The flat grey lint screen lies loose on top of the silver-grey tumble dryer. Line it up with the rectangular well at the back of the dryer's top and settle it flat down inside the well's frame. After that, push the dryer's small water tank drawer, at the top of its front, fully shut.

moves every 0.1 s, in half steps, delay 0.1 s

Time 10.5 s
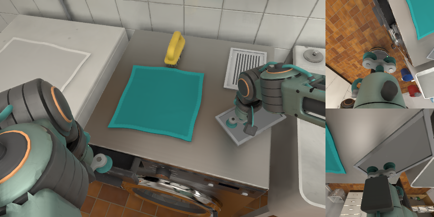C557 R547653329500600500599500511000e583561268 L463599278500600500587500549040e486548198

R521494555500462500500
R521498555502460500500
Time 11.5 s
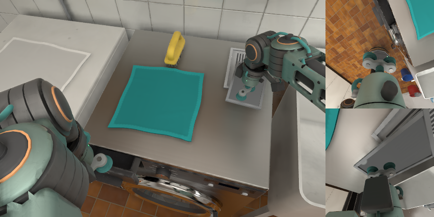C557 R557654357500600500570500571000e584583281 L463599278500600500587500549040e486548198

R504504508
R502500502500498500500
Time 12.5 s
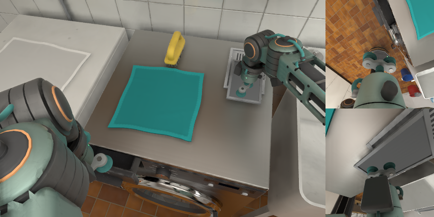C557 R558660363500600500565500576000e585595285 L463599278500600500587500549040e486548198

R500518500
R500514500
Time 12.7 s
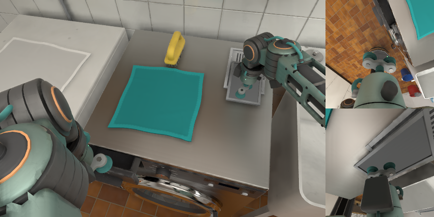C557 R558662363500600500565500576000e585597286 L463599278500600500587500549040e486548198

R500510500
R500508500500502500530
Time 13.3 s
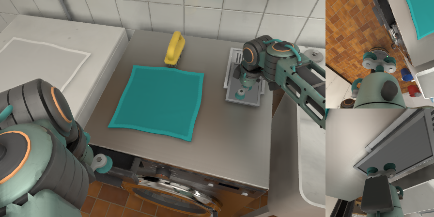C557 R558663363500600500565500576040e585597286 L463599278500600500587500549040e486548198

hold
R500502502
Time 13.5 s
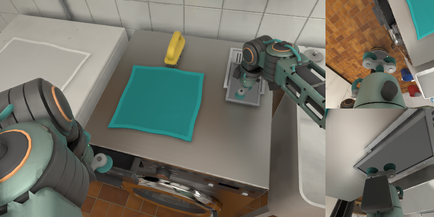C557 R558663363500600500565500576040e585597286 L463599278500600500587500549040e486548198

R500506510504500506500
R503506520511500512500
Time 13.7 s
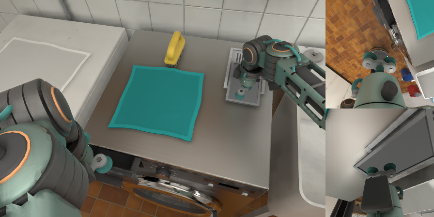C557 R558663363500600501565500576040e585598286 L463599278500600500587500549040e486548198

R508504534517500519500
R510500546523500525500
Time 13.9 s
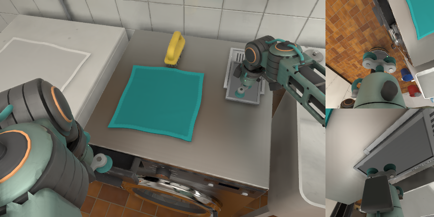C557 R558664366495600505565500576040e586597286 L463599278500600500587500549040e486548198

R512500551525500529500
R512500551525500531500
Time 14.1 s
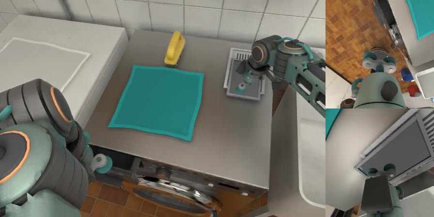C557 R559663371485598513565499576040e589596287 L463599278500600500587500549040e486548198

R514500549525500531500
R514502543523498527500
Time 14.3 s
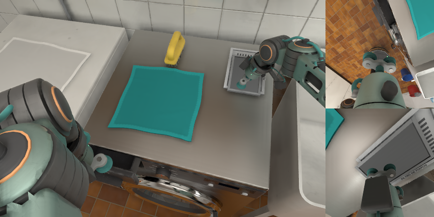C557 R561663376475594522565500576040e594596288 L463599278500600500587500549040e486548198

R510504534515500517500
R507506524506500508500
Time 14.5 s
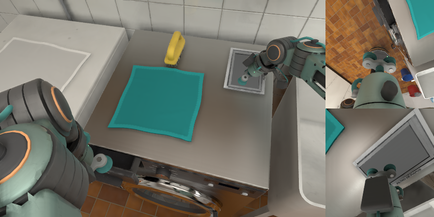C557 R562663380467590529565500576040e598597289 L463599278500600500587500549040e486548198

hold
hold
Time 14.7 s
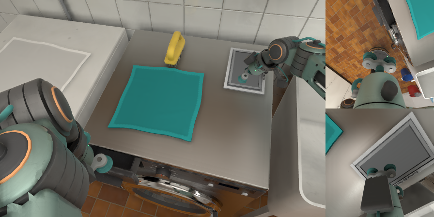C557 R563663382465589529565500576040e600601290 L463599278500600500587500549040e486548198

hold
hold
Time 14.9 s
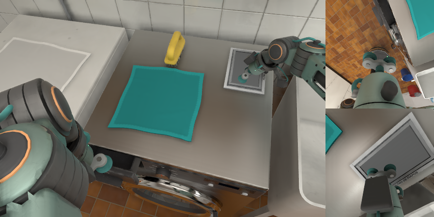C557 R563663382465589530565500576040e600601290 L463599278500600500587500549040e486548198

R500500502
R500486500
R498466494
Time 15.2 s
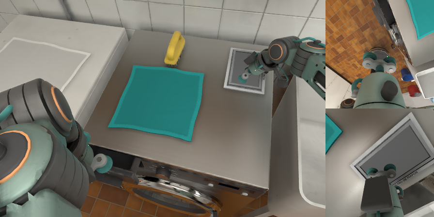C557 R563663382465589530565500576040e600601290 L463599278500600500587500549040e486548198

R491442472
R484424449
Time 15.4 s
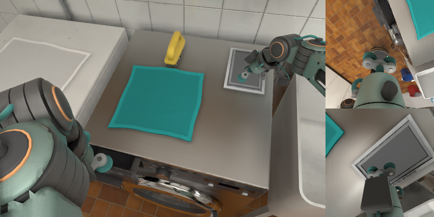C557 R563660382465589530565500576040e600598289 L463599279500600500587500549040e486548198

R479430427
R478452421
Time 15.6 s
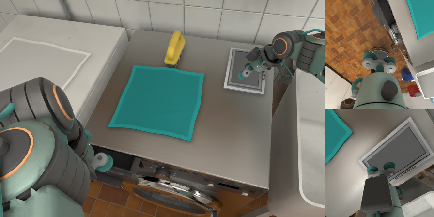C557 R561653377465589530565500576040e600586286 L463599279500600500587500549040e486548198

R485476435
R490492458
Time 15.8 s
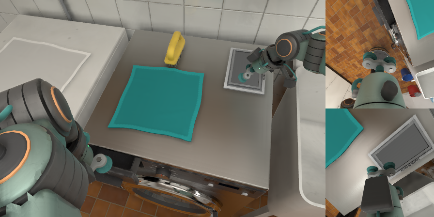C557 R559647368465589530565499576040e599574280 L463599278500600500587500549040e486548198

R495500482
R498500494
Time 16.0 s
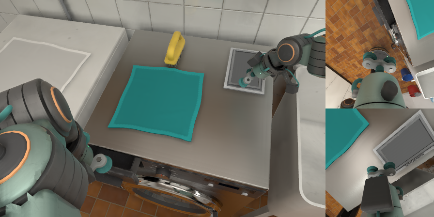C557 R558646364465589530565499576040e599569277 L463599278500600500587500549040e486548198

hold
hold
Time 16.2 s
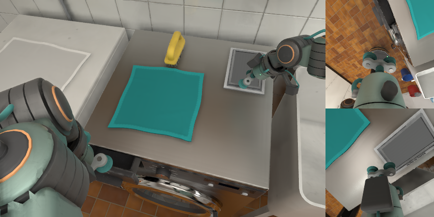C557 R557646363465589530565500576040e598568277 L463599279500600500587500549040e486548198

L496510500506502500500
L490524502512506501500
